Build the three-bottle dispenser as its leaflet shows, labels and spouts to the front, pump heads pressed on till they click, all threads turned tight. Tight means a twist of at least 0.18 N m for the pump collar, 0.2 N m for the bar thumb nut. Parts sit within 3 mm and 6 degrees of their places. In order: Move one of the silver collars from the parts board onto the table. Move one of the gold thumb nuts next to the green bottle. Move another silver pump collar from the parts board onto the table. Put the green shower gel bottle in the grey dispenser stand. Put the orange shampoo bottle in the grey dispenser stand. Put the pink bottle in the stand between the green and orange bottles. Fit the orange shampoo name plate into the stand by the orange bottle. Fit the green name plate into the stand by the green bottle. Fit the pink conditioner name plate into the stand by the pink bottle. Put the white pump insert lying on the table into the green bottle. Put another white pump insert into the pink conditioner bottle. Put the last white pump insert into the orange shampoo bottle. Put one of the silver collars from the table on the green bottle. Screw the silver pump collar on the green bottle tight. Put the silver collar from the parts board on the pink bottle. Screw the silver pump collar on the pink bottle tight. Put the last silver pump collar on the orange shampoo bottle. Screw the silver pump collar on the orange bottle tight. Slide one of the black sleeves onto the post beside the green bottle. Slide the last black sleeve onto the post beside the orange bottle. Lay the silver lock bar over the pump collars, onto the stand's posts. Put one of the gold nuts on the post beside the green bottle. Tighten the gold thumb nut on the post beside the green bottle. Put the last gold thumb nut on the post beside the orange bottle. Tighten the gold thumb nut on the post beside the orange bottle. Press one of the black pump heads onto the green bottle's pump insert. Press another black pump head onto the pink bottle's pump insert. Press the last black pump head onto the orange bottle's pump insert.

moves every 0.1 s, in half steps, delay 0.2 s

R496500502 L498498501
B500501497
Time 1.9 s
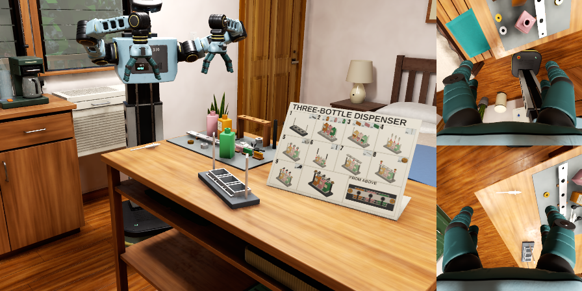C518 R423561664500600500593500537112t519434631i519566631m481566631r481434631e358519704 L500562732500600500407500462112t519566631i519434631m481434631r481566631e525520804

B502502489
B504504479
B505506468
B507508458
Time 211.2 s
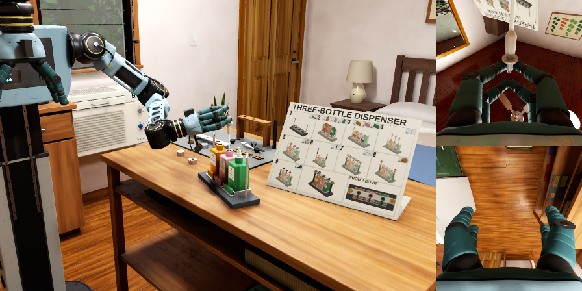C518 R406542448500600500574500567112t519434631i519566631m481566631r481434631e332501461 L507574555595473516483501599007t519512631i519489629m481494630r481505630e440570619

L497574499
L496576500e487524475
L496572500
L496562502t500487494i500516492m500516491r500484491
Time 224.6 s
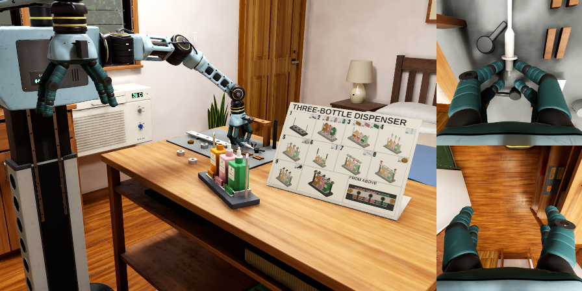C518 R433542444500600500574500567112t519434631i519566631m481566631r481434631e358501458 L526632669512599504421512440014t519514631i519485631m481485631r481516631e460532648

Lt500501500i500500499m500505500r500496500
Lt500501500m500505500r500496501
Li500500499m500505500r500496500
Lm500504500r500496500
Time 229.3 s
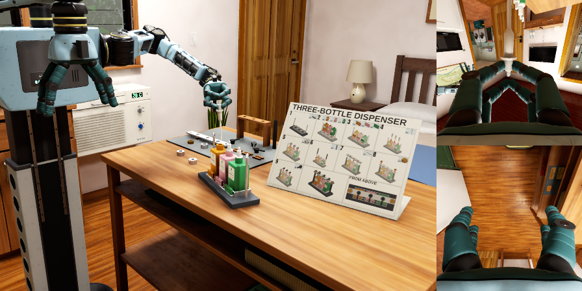C518 R433542444500600500574500567112t519434631i519566631m481566631r481434631e358501458 L502567573516515402599496515005t519510630i519488630m481496631r481505630e434523661

hold
L497498499
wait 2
L500502500
L500504500
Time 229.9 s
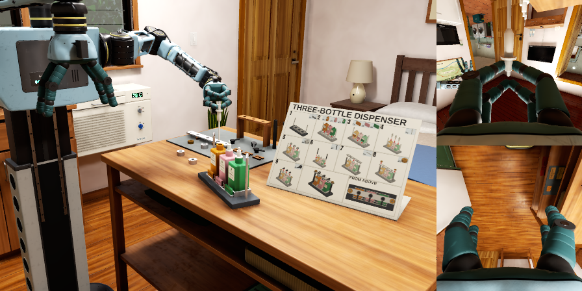C518 R433542444500600500574500567112t519434631i519566631m481566631r481434631e358501458 L502566572516513402599500516005t519510630i519488630m481496631r481505630e435524661

L502506499
L502508499
L502508499
L499508498
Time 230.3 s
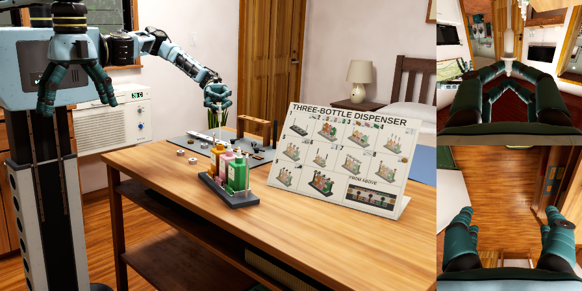C518 R433542444500600500574500567112t519434631i519566631m481566631r481434631e358501458 L503567572516513402599500516005t519510630i519488630m481496631r481505630e436525661

L497508499
L496510500
L496510502
L498510501
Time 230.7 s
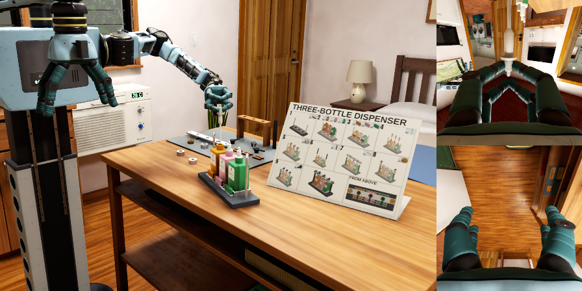C518 R433542444500600500574500567112t519434631i519566631m481566631r481434631e358501458 L503569572516513402599500516005t519510630i519488630m481496631r481505630e437526661

L497510499
L497512499501500502500
L496510500
L496508502
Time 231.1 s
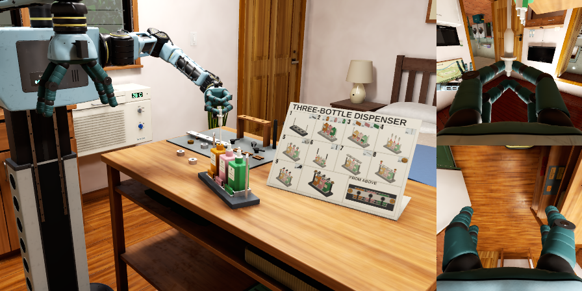C518 R433542444500600500574500567112t519434631i519566631m481566631r481434631e358501458 L503571572516513402599500516005t519510630i519488630m481496631r481505630e437526661

hold
hold
L497500499
hold
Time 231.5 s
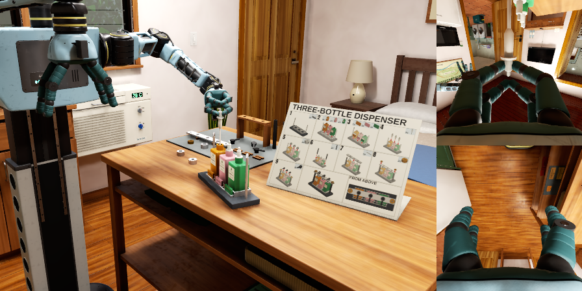C518 R433542444500600500574500567112t519434631i519566631m481566631r481434631e358501458 L503572572516513402599501516005t519510630i519488630m481496631r481505630e438527660

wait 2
L496518500
L496538500
L496560500
L497572499
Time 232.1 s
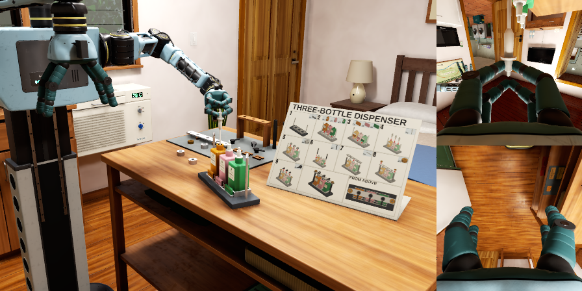C518 R433542444500600500574500567112t519434631i519566631m481566631r481434631e358501458 L503574572516513402599501516005t519510630i519488630m481496631r481505630e438527660

L496576500e529534487
L496572500e523536488
L496562502e525528487
L496554500e523522488
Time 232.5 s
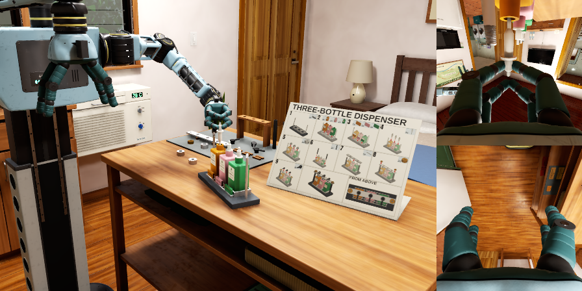C518 R433542444500600500574500567112t519434631i519566631m481566631r481434631e358501458 L503585572516513402599501516005t519510630i519488630m481496631r481505630e442531659

L497540499e520516490
L497528499
L498516501
Lt500480490i500533478
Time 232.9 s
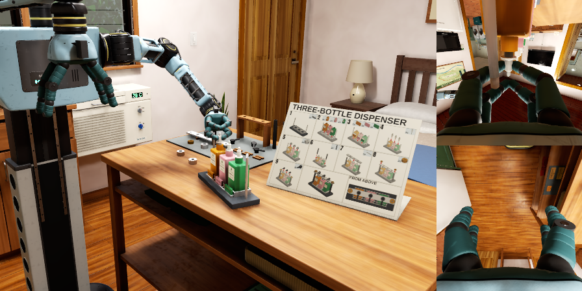C518 R433542444500600500574500567112t519434631i519566631m481566631r481434631e358501458 L503594572516513402599501516005t519510630i519488630m481496631r481505630e446536657

hold
hold
hold
Lt500490495i500518491m500518490r500484491
Lt500499500i500499500m500501500r500501500
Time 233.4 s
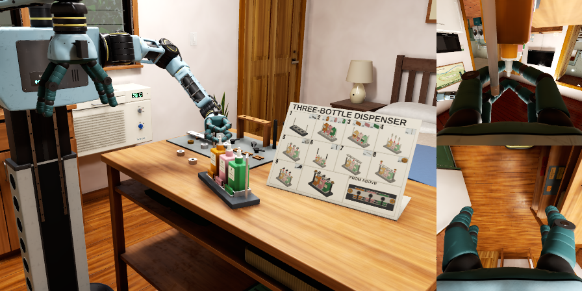C518 R433542444500600500574500567112t519434631i519566631m481566631r481434631e358501458 L503595572516513402599501516006t519510630i519488630m481496631r481505630e447536656

Lt500502500i500498500m500498500r500502500
Lt500504500i500496500m500496500r500503500
Lt500509500i500492500m500487500r500510500
Lt500509500i500491500r500510500
Lt500504500i500496500m500490500
Li500501500
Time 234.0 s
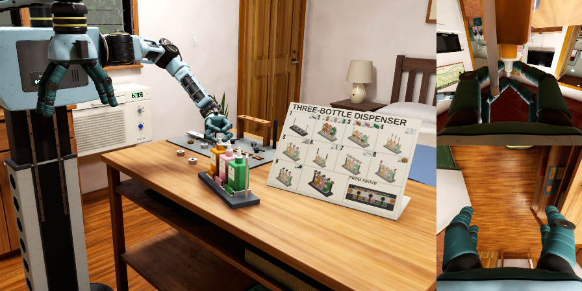C518 R433542444500600500574500567112t519434631i519566631m481566631r481434631e358501458 L503595572516513402599501516015t519515631i519483631m481491631r481510631e447536656

L496488502r500502500
L497470506
L492450515504500491500r500501500
L488434524515504477500
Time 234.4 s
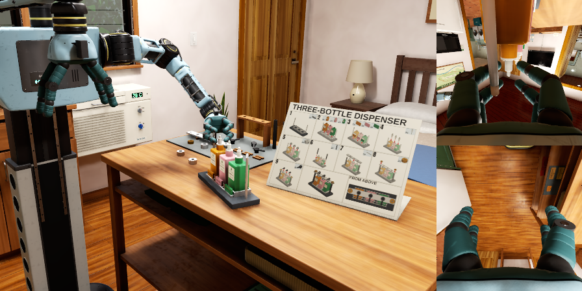C518 R433542444500600500574500567112t519434631i519566631m481566631r481434631e358501458 L503595572516513402599501516023t519519631i519480631m481481631r481518631e447536656

L483428532530510458500
L479434538546518436500
L473444543556526421500
L469456550563534413500
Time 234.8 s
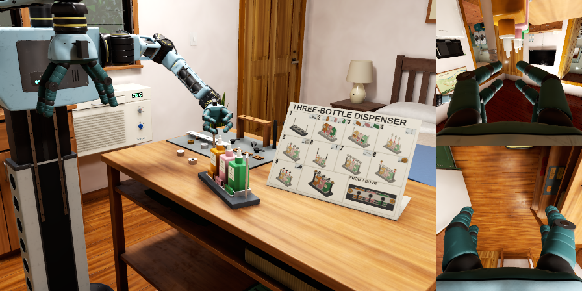C518 R433542444500600500574500567112t519434631i519566631m481566631r481434631e358501458 L502586575516519403598490514022t519519631i519481631m481481631r481519631e440530660

L466468556565542412500
L462482560566550414500e444438500
L460496566566558419500e447448498
L457510570566564423500
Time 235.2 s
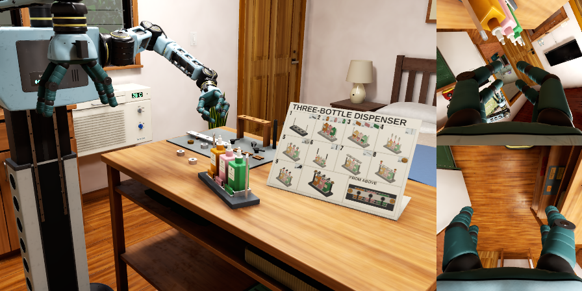C518 R433542444500600500574500567112t519434631i519566631m481566631r481434631e358501458 L498579583515543411584447488022t519519631i519481631m481481631r481519631e430518662

L456526572564570428500
L455540573564576433500
L453556574563582438500
L453570574562586445500
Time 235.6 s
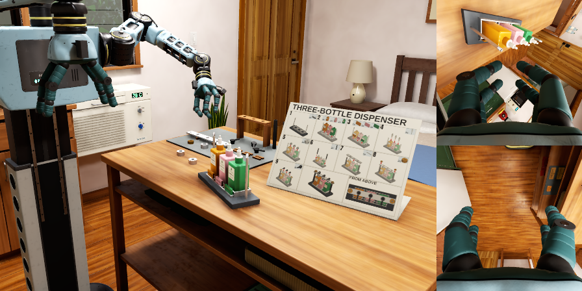C518 R433542444500600500574500567112t519434631i519566631m481566631r481434631e358501458 L492581594512567427544430443022t519519631i519481631m481481631r481519631e421510661

L454582571561592453500
L456592568561594457500
L458598562560598464500
L461602559560602471500e568482487
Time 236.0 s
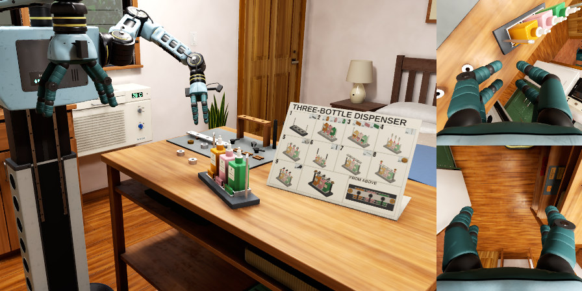C518 R433542444500600500574500567112t519434631i519566631m481566631r481434631e358501458 L485591606509585449490450414022t519519631i519481631m481481631r481519631e419506660

L463602551557604479500e588490484
L468602543556606487500e604500480
L473592534548594493500e603512476
L479576524539574498500e588520479
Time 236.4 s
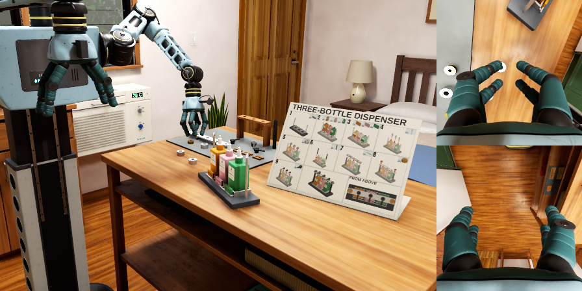C518 R433542444500600500574500567112t519434631i519566631m481566631r481434631e358501458 L479608616504597475437483424022t519519631i519481631m481481631r481519631e427503658

L486554516525550501500
L489532510
L493514504
hold
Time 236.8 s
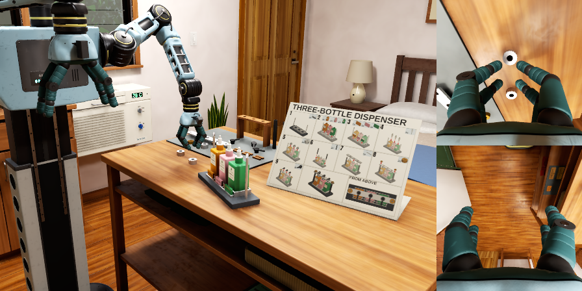C518 R433542444500600500574500567112t519434631i519566631m481566631r481434631e358501458 L476621621501600497409499458022t519519631i519481631m481481631r481519631e442505655

L497500499502500499500
hold
hold
hold
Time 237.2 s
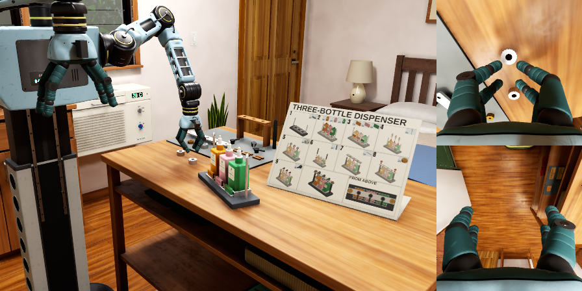C518 R433542444500600500574500567112t519434631i519566631m481566631r481434631e358501458 L475623622500600500407500462022t519519631i519481631m481481631r481519631e444506655

hold
L496514502t500511501i500489501m500490500r500510500
L496532502500502500500
L498548501t500509500i500491500r500509500
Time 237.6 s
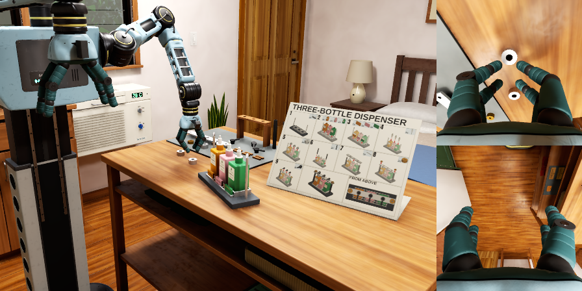C518 R433542444500600500574500567112t519434631i519566631m481566631r481434631e358501458 L475623622500600500407500462022t519519631i519481631m481481631r481519631e444506655

L498556501
L498548501500500500500
L496534502
L497518499
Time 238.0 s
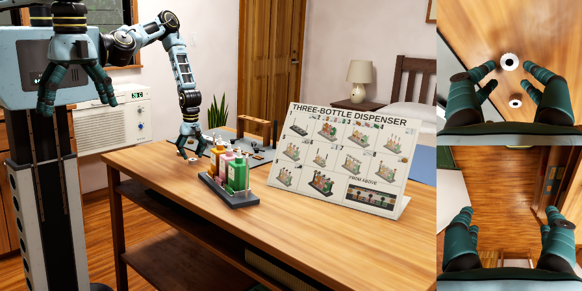C518 R433542444500600500574500567112t519434631i519566631m481566631r481434631e358501458 L475631622500600500407500463042t519530631i519471631m481471631r481529631e448510654

hold
hold
hold
hold
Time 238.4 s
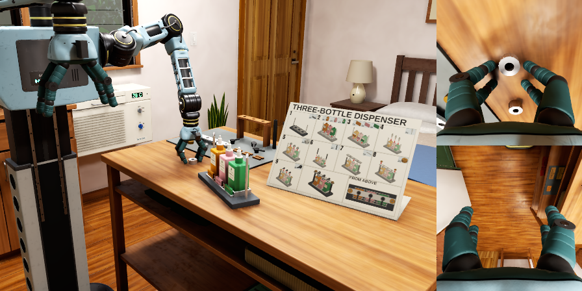C518 R433542444500600500574500567112t519434631i519566631m481566631r481434631e358501458 L475634622500600500407500463043t519530631i519471631m481471631r481529631e452513653

Lt500488500i500512500m500512500r500488500
hold
Lt500494500i500505500m500505500r500495500
Lt500492497i500514495m500514495r500487495
Lt500481492i500530486m500528486r500472487
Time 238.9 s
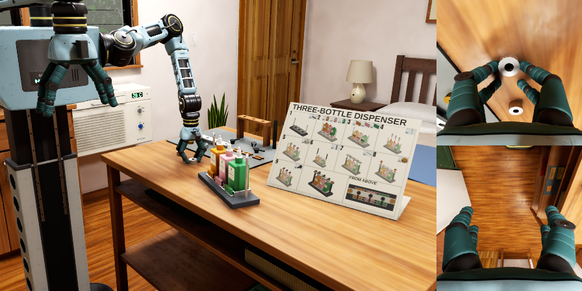C518 R433542444500600500574500567112t519434631i519566631m481566631r481434631e358501458 L475634622500600500407500463028t519521631i519477632m481480631r481521631e452513653

Lt500473486i500541475m500538476r500462476
Li500540476m500528481r500472482
Lt500474488i500541477m500522486r500478486
Lt500476489i500539478m500521487r500479487
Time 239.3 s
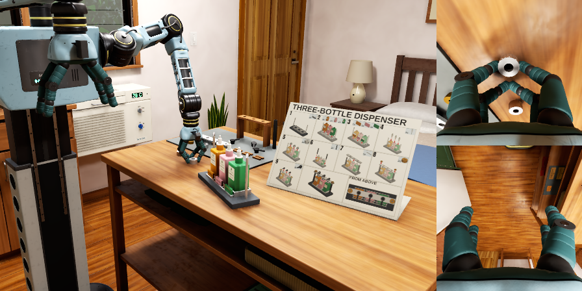C518 R433542444500600500574500567112t519434631i519566631m481566631r481434631e358501458 L475634622500600500407500463024t519519630i519479631m481495625r481505625e452513653

Lt500476490i500539479m500520488r500480488
Lt500477490i500538479
Li500537480m500519488r500481488
Lt500478491i500537481m500518489r500482489
L497488499i500536482m500517490r500482490
L497470499t500479491r500483490
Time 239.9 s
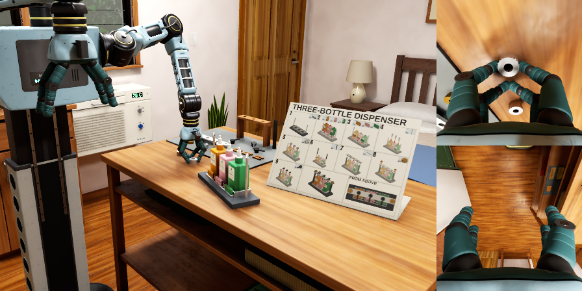C518 R433542444500600500574500567112t519434631i519566631m481566631r481434631e358501458 L475634622500600500407500463024t519519630i519479631m481495626r481506626e452513653

L500440491500492500500i500535482e460470514
L508404476500476500500t500479492i500535483m500517490
L519378454500458500500
L529364433500442500500
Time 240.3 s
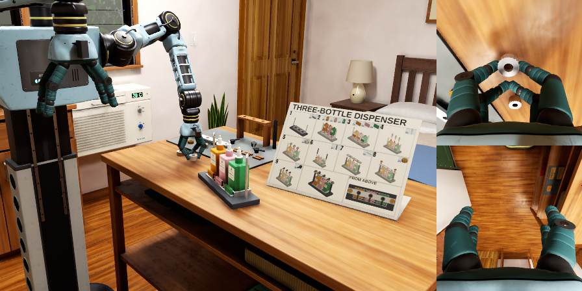C518 R433542444500600500574500567112t519434631i519566631m481566631r481434631e358501458 L476628621500600500408500461024t519519630i519479631m481495626r481506626e449510653

L535364415500432500500t500479492i500534483m500516491r500484491
L541370400498428501500i500533484e501510502
L545380391498430501500t500480492m500515491r500485491e529528496
L547392386498432501500m500515492r500485492
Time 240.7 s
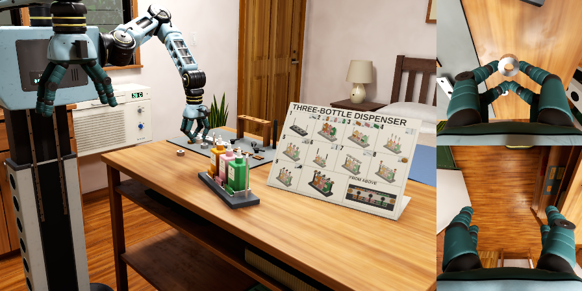C518 R433542444500600500574500567112t519434631i519566631m481566631r481434631e358501458 L481608611501600500424501435025t519520630i519479631m481495626r481506626e441505655

L547406386500436500500i500532485m500514492r500486492
L547420386500440500500
L550434379498440501500
L555442368498436501500t500481493i500531485
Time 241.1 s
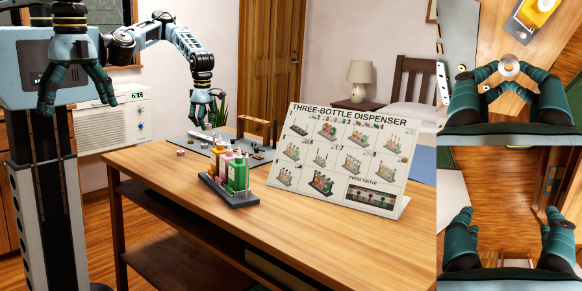C518 R433542444500600500574500567112t519434631i519566631m481566631r481434631e358501458 L489591593500600501453501412025t519520630i519479631m481495626r481506626e447509654

L561452356497428499500
L563464348499422498500
L565484343499416498500
L564504341499412498500e592596347
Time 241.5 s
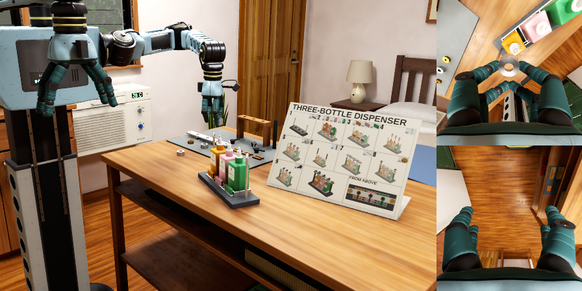C518 R433542444500600500574500567112t519434631i519566631m481566631r481434631e358501458 L498582573500600500486500401025t519520630i519479631m481495626r481506626e464520644

L560524347499406498500e570580344
L553540360499402498500i500531486m500513493r500487493e550562353
L540546389501414497500
L524538429501440497500t500482493
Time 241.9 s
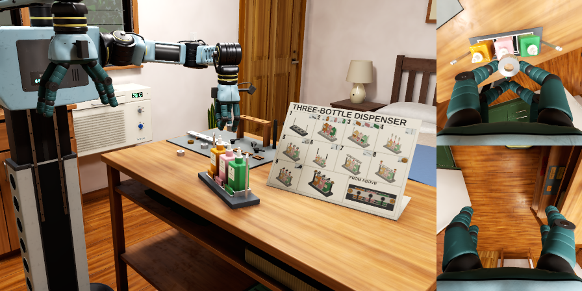C518 R433542444500600500574500567112t519434631i519566631m481566631r481434631e358501458 L509583548499600500534501406025t519520630i519479631m481495626r481506626e480535622

L512526462500466496500
hold
hold
hold
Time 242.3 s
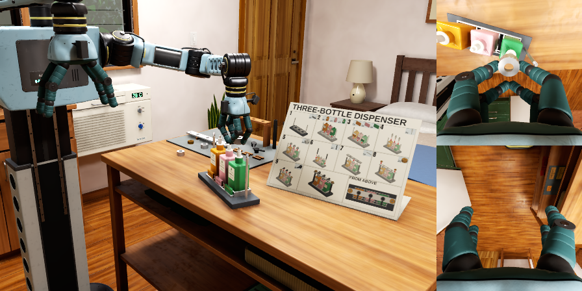C518 R433542444500600500574500567112t519434631i519566631m481566631r481434631e358501458 L514589537499600501562501422025t519520630i519479631m481495626r481506626e484541608

hold
hold
hold
L497498499
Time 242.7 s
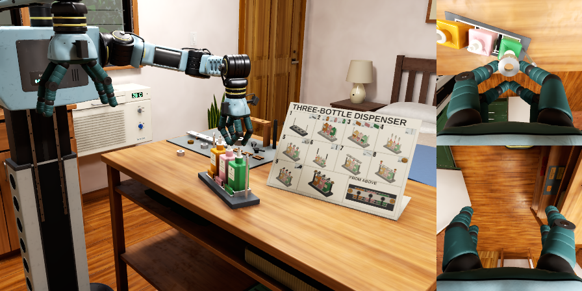C518 R433542444500600500574500567112t519434631i519566631m481566631r481434631e358501458 L514590537500600500564500423025t519520630i519479631m481495626r481506626e484541607

L497498499503500501500
L497502499504500503500
L497504499
L497508499503500501500
L498510501
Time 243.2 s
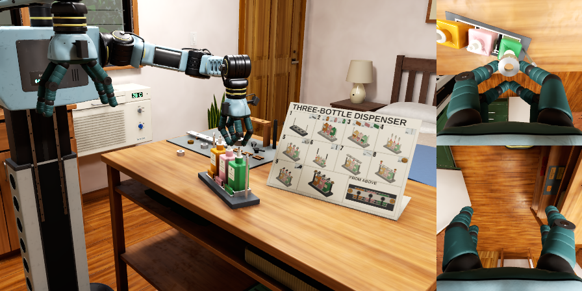C518 R433542444500600500574500567112t519434631i519566631m481566631r481434631e358501458 L514590536499600501563502423025t519520630i519479631m481495626r481506626e484541606

L498512501
L496512502
L496512500
L497512499
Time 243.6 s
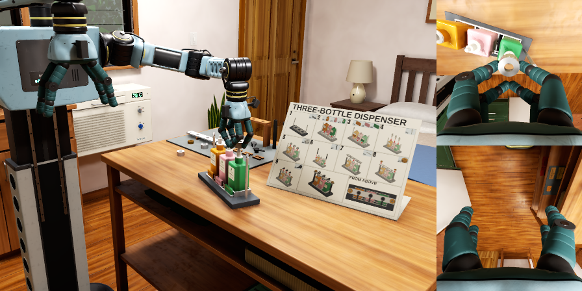C518 R433542444500600500574500567112t519434631i519566631m481566631r481434631e358501458 L514592536499600502563503423025t519520630i519479631m481495626r481506626e484542605

L497512499
L497512499
L498512501
L496512502
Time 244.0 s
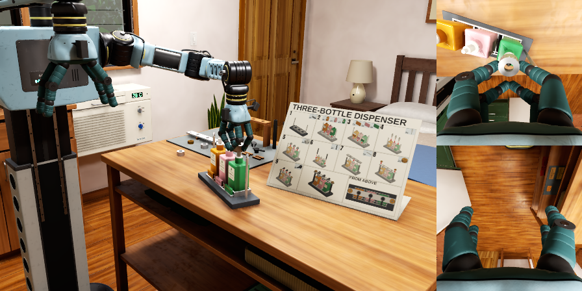C518 R433542444500600500574500567112t519434631i519566631m481566631r481434631e358501458 L514594536499600502564503423025t519520630i519479631m481495626r481506626e484543605

L496512502
L496512502
L497512499
L497512499
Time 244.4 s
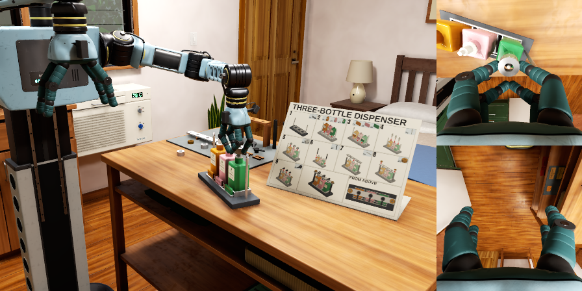C518 R433542444500600500574500567112t519434631i519566631m481566631r481434631e358501458 L514596536499600502563503423025t519520630i519479631m481495626r481506626e484543605

L497512499
L496512502
L496512502
L496512502
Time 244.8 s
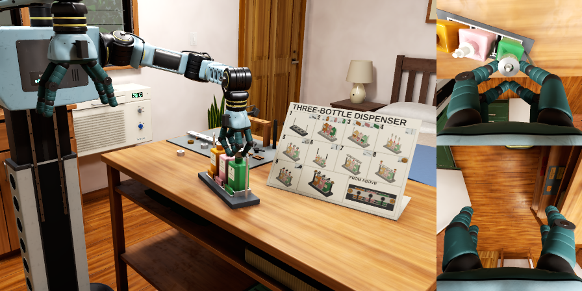C518 R433542444500600500574500567112t519434631i519566631m481566631r481434631e358501458 L514599536499600502564502423025t519520630i519479631m481495626r481506626e484544605

L497512499
L497510499
L498498501
L498496501
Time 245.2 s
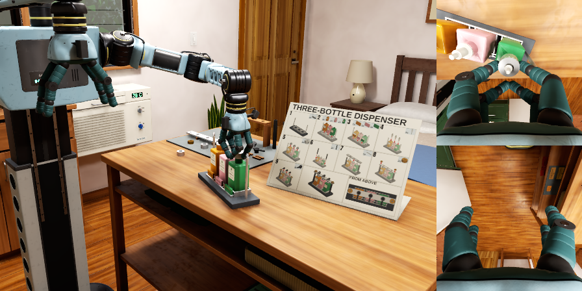C518 R433542444500600500574500567112t519434631i519566631m481566631r481434631e358501458 L514600536499600502564502423025t519520630i519479631m481495626r481506626e483544605

hold
hold
hold
Lt500482494i500531485
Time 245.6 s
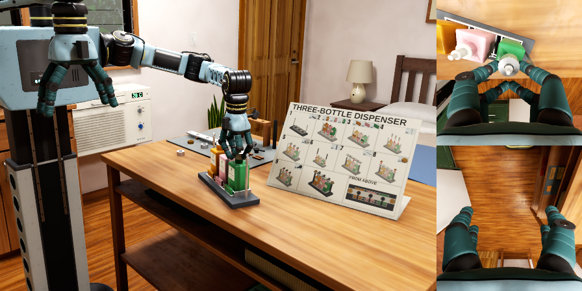C518 R433542444500600500574500567112t519434631i519566631m481566631r481434631e358501458 L514600536499600502563503423025t519520630i519479631m481495626r481506626e483544605

hold
L496498500
L496496500
L494498501
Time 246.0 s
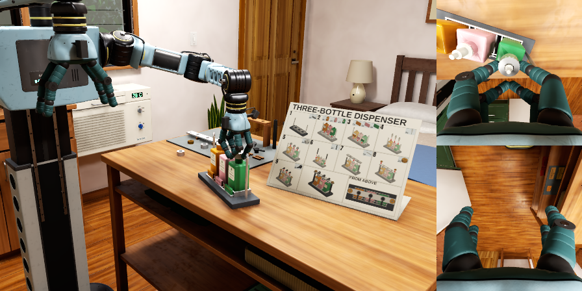C518 R433542444500600500574500567112t519434631i519566631m481566631r481434631e358501458 L514600536499600502564502423025t519520631i519479631m481495626r481506626e483544605

L494502501t500483494i500529486m500512494r500488494
L496506500
L496508502i500529487m500511494r500489494
L498506501i500528487
Lm500510494
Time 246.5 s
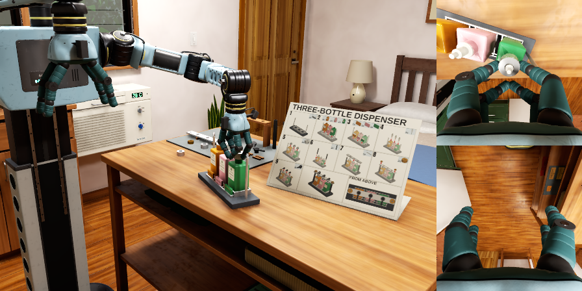C518 R433542444500600500574500567112t519434631i519566631m481566631r481434631e358501458 L514600536499600502564502423025t519520631i519479631m481495626r481506626e483544605

Lt500484495r500490495
Lm500510495
hold
L497498499
hold
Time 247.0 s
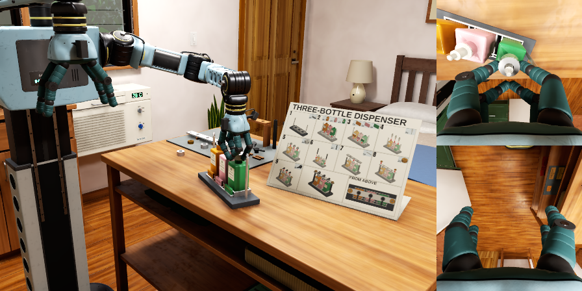C518 R433542444500600500574500567112t519434631i519566631m481566631r481434631e358501458 L514601536499600502564502423025t519520631i519479631m481495626r481506627e483545605

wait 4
L493500508497544499500t500476490i500537479m500520487r500480487
L492498515495588498500t500470485i500544471m500527480r500473480
L490498521495622498500i500544470
L494498523496636500500t500470485i500545470m500527480r500472480
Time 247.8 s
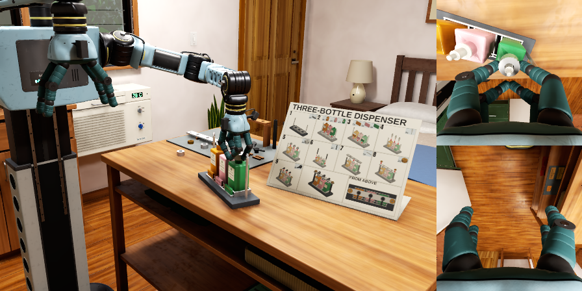C518 R433542444500600500574500567112t519434631i519566631m481566631r481434631e358501458 L514601536499600502560502420025t519520631i519479631m481495626r481506626e483545606

L497498524498640501500i500545469m500527479
L500498522500642500500
L506498520500642500500
L509498518500642500500
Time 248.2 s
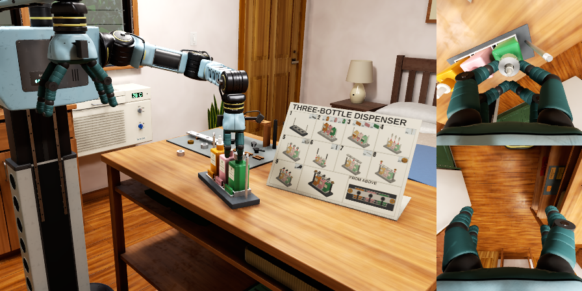C518 R433542444500600500574500567112t519434631i519566631m481566631r481434631e358501458 L513601540500600500495500400024t519520630i519480631m481496626r481505626e483543611

L513498516500642500500
L515498515500642500500
L516500510499642498500
L519500506499642498500
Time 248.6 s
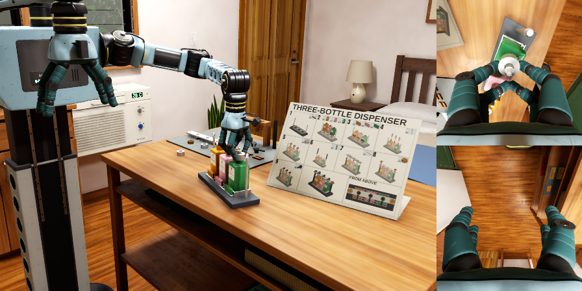C518 R433542444500600500574500567112t519434631i519566631m481566631r481434631e358501458 L515601543500600500426500433024t519520630i519480631m481496626r481505626e482542613

L519498502499642498500
L519498497500642500500
L519498493502642499500
L517498489502636499500
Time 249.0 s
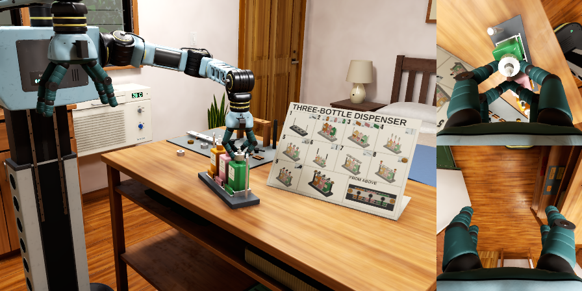C518 R433542444500600500574500567112t519434631i519566631m481566631r481434631e358501458 L518601544500600499400500505024t519520630i519480631m481496626r481505626e483541613

L511498490501600497500
L504498495499558498500
hold
hold
